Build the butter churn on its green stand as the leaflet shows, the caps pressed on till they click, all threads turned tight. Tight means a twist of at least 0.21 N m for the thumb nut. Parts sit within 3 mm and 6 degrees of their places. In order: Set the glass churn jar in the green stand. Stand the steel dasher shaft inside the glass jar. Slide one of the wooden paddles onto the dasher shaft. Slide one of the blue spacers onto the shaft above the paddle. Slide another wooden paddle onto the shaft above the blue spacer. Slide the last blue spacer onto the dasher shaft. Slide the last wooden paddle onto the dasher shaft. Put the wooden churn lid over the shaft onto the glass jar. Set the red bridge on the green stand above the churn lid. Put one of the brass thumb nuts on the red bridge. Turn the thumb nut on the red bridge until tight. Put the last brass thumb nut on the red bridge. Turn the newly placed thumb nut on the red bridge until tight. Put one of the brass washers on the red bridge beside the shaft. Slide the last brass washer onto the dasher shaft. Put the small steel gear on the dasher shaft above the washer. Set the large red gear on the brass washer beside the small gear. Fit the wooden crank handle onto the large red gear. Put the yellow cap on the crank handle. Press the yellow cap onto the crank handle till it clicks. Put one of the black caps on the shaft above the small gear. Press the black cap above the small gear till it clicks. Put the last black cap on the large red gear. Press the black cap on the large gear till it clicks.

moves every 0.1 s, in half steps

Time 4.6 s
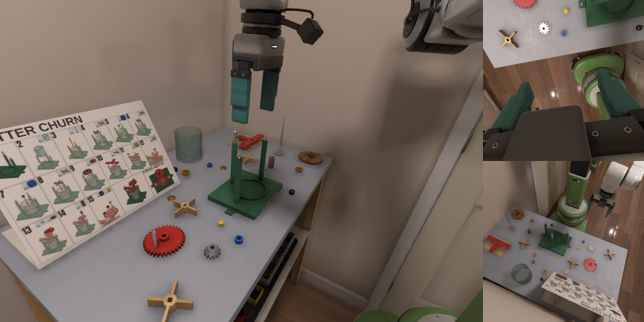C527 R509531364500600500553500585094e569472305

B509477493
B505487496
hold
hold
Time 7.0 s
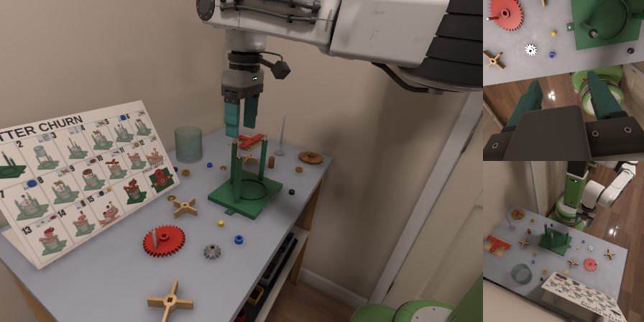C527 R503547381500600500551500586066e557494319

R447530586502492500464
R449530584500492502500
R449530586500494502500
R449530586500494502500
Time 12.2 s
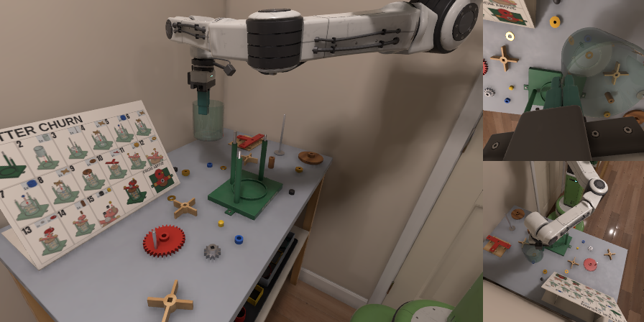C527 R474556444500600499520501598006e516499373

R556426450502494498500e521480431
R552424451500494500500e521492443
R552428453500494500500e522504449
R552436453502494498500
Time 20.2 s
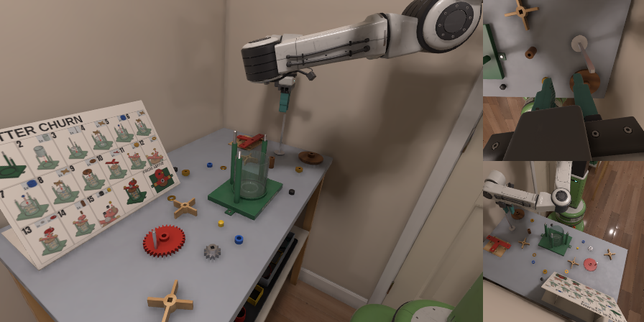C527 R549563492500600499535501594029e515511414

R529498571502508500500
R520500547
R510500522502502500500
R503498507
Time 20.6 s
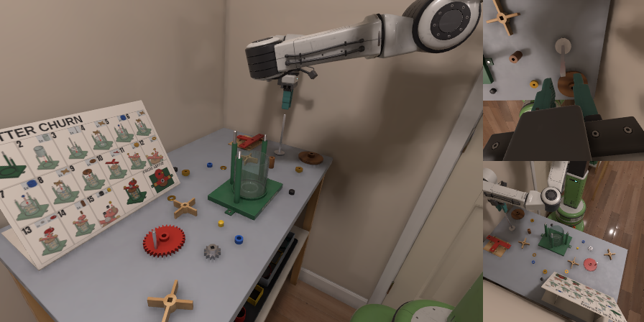C527 R552563500500600500538501593029e518511426

R500498500
hold
hold
hold
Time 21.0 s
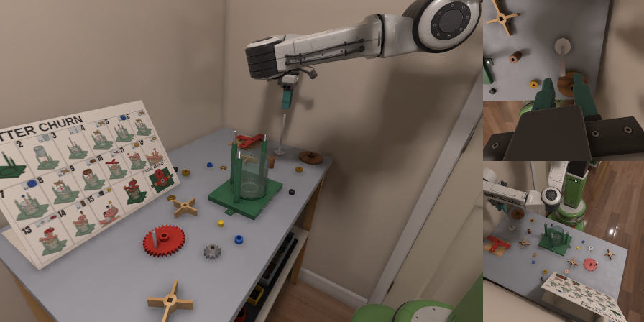C527 R552562500500600500538500593029e518511426

R498500498e498492500
hold
hold
hold
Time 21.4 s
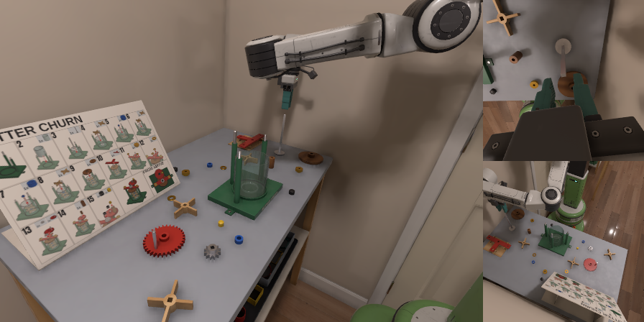C527 R552563500500600500538500593029e518510425

R500518498
R502538498500502500500
R502554498
R500560498
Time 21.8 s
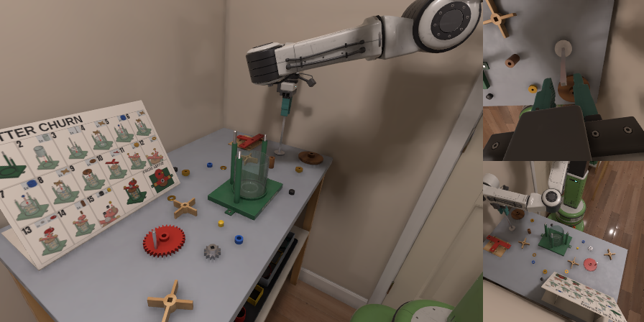C527 R552571500500600500539500592029e519514425

R500562498
R500562500e509526496
R500554500e507520497
R500542500
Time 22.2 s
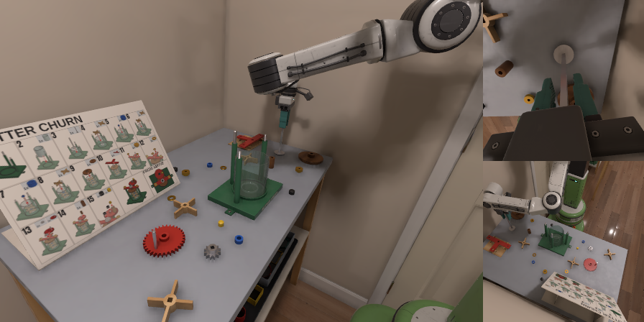C527 R552583500500600500539500592029e521520424

R500524500
hold
hold
R502498500500500500471
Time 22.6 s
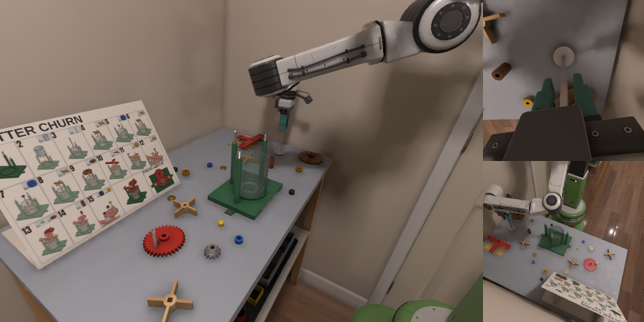C527 R552586500500600500539500592029e521522423

hold
hold
hold
hold
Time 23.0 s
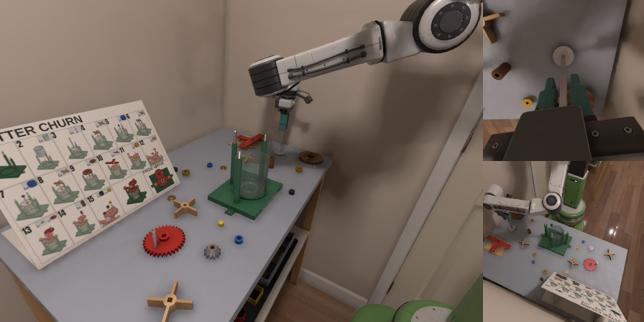C527 R552586500500600500539500592022e521522423

hold
hold
hold
hold
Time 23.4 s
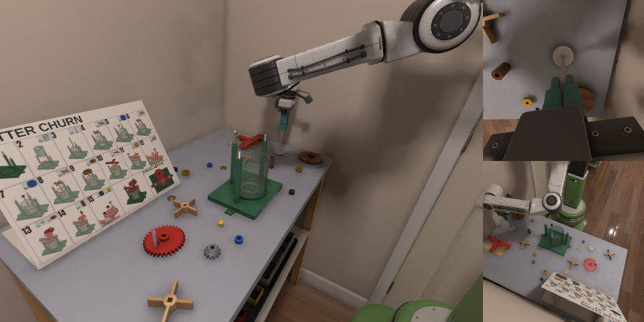C527 R552586500500600500539500592008e521522423

hold
R496482497
R489466492
R469450480
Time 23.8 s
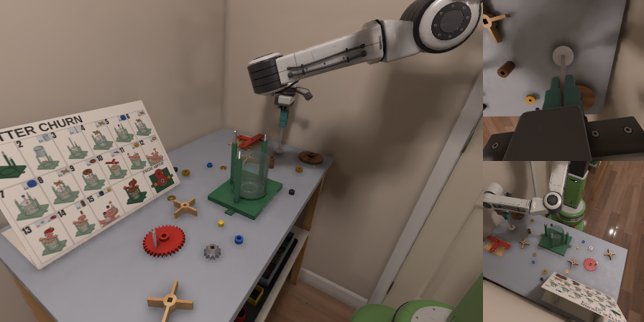C527 R551581499500600500539500592008e521520423

R449444468500502500500
R435442457500504500500e472458442
R429446448500506500500
R428450441
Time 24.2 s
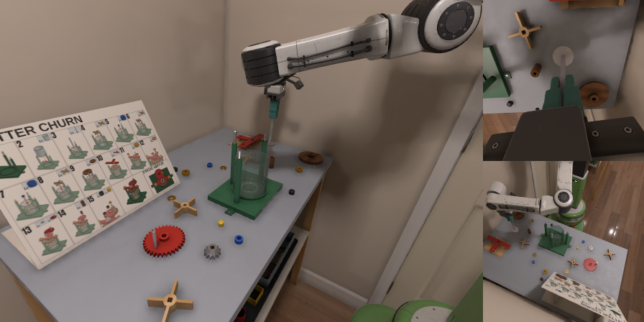C527 R537569489500600500541500591008e516513411

R432452438500504500500
R437452435500504500500
R442450430500504500500e492466423
R447450425498504500500e495464420
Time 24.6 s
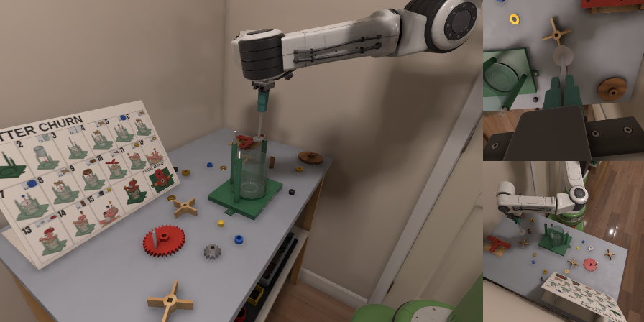C527 R523559474500600500544500590008e513507394

R454452422498506500500e500466416
R462454421
R469458427500504502500
R478468443
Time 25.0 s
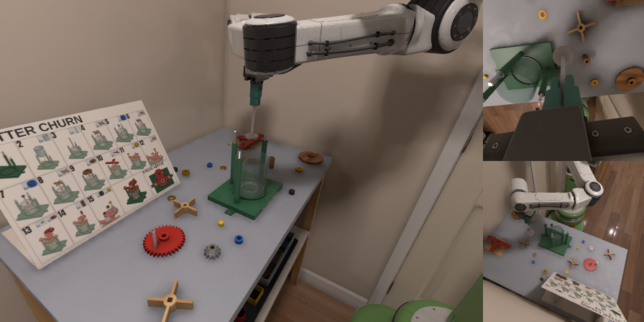C527 R516550458499600500547500588008e514501378

R487478463500502500500
R494488480
hold
hold
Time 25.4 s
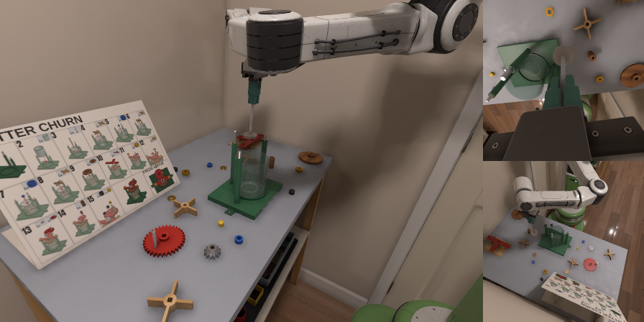C527 R514548454500600500548500588008e516500373

hold
hold
R499490485
R496480467500502500500
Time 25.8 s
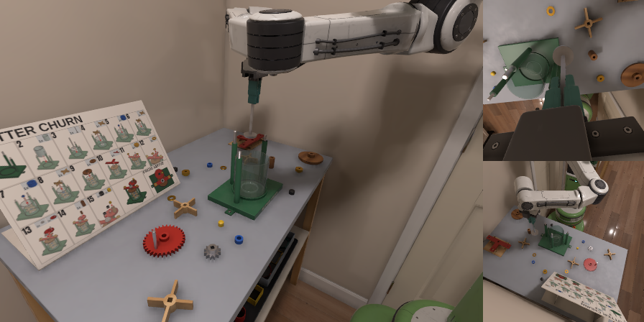C527 R514547452500600500548500588008e516500372

R492470444e516482448
R491464429500502500500e523488433
R495466420500504500500e530496428
R500476416
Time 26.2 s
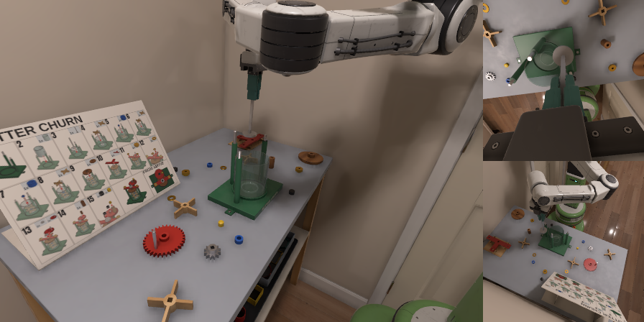C527 R513541437500600500550500587008e521498358

R504498417500504498500
R505522420500504500500e549506424
R507546430498504500500e547510434
R509562443e545524447
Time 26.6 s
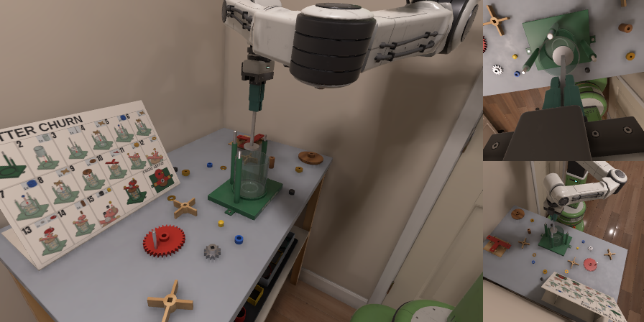C527 R514547421500600500552500585008e531499343

R506576467e535542468
R503584486e523546488
R502586498500502500500e517548497
R500580500e514544501
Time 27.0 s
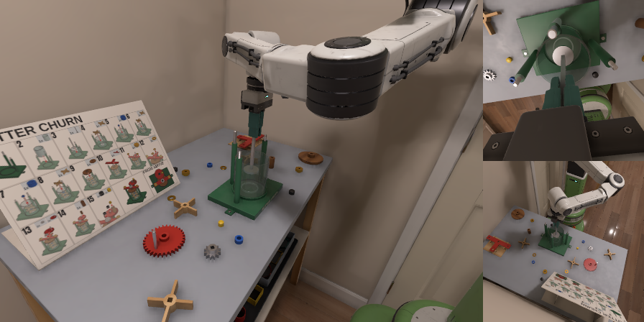C527 R515565418500600500553500585008e537509339

R500564500e512534500
R500544500e508522502
R502520500
hold
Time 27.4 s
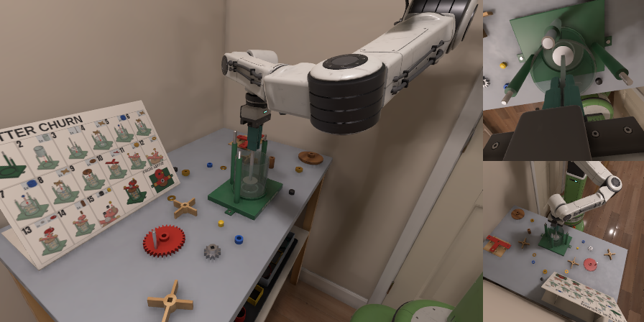C527 R515574418500600500553500585008e539514339

R500498500
hold
hold
R500502500
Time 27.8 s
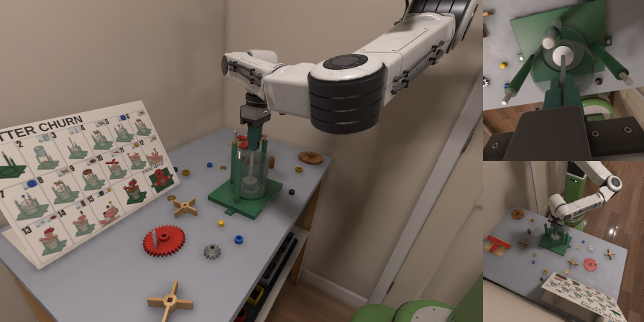C527 R515574418500600500553500585008e539514339

R500506500
R502510500
R502510500500498498500
R500510500
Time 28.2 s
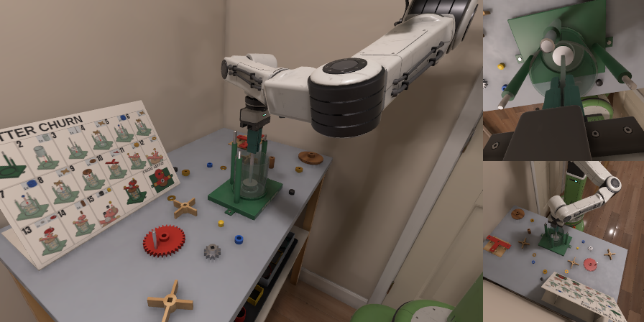C527 R515576418501600500552500585008e539516339

R500510500
R500510500
R500508500
R500508500
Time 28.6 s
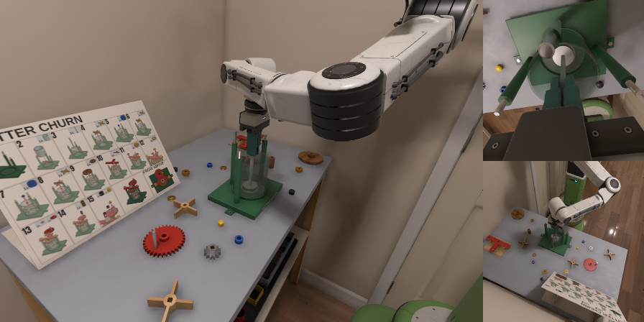C527 R515578418501600500552500585008e540517339

R500510500500500500512
hold
hold
hold
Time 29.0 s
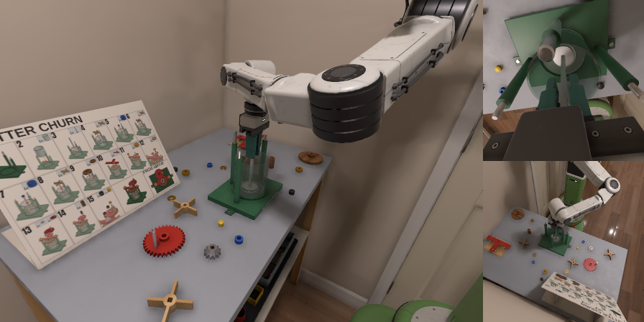C527 R515580418501600500552500585020e540518339

hold
hold
hold
hold
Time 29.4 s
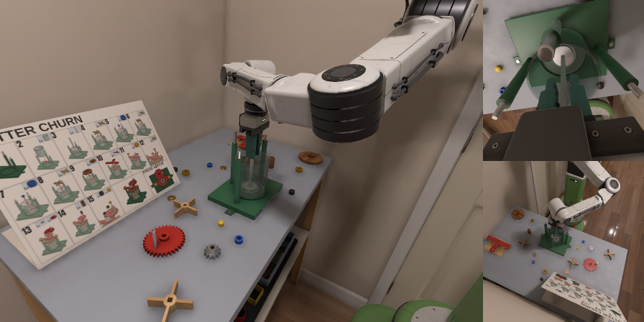C527 R515580418501600500552500585020e540518339

R502482500
R500458500
R500430500
R499412504500502502532e480450500
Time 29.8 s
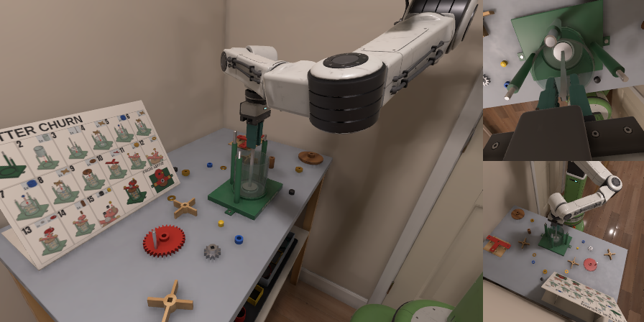C527 R515569418501600500552500585020e538514339

R501410525500508502500e466448516
R501426549500514500500e454458540
R501462580500522500500e442478568
R502498596500528500500e441494586
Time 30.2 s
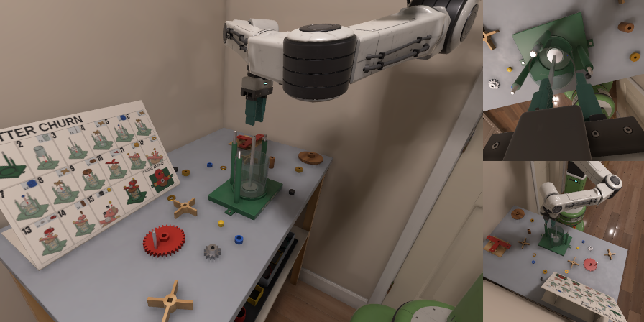C527 R515557431500600500563500578040e529505347

R504534598500528500500
R503558590500524500500
R503574582500522500500
R502578576500522500500
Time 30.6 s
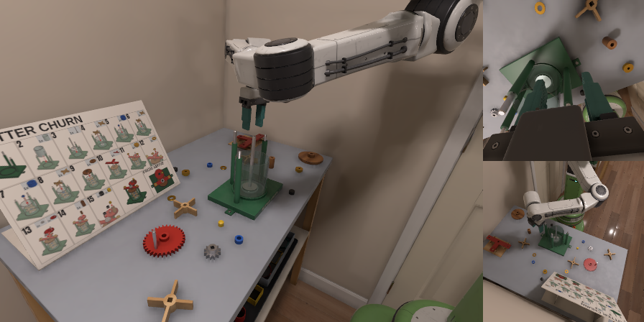C527 R515569449500600499576500565052e520511365

R502580574502522500500
R502580574502522500500e492534572
R500580573502520500500e494530574
R501582571502520500500
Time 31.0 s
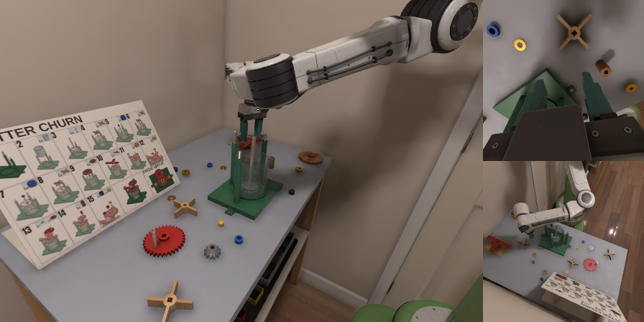C527 R515587465501600500585500553052e518518381

R502582565500520502500
R501574559500516502500
R502558545502512500500
R501540527502508500500
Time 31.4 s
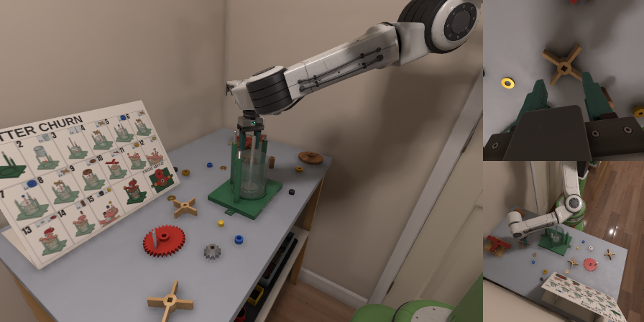C527 R515600476500600499590500543052e520526395

R500518512
R499506504
hold
hold
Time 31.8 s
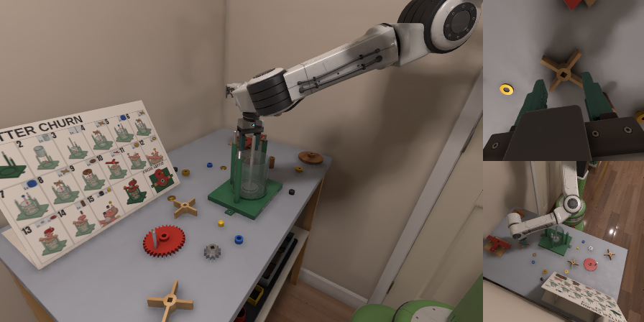C527 R515603478500600500591500542052e520527397

R500516498
R500532498
R500538500e507512505
R500534500
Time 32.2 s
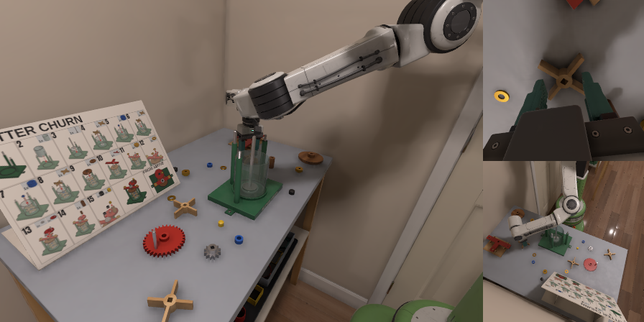C527 R515609477500600500591500542052e522529398

R502520500
hold
hold
R500500500500500500460
